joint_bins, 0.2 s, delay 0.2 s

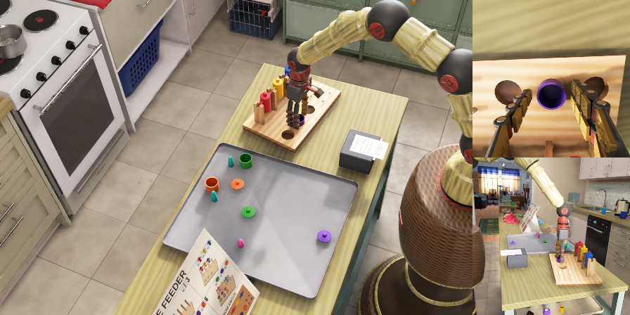R joints 40 32 33 75 0 39 -9, 523 -411 51, 0 0 -100, 52 85 0, 63. Torso joints 249. Base. Camera 557 1012 1580, 9 -63 -77, -100 -6 -7

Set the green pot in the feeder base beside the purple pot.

123 122 126 131 128 131 123 122 128 128 128 128
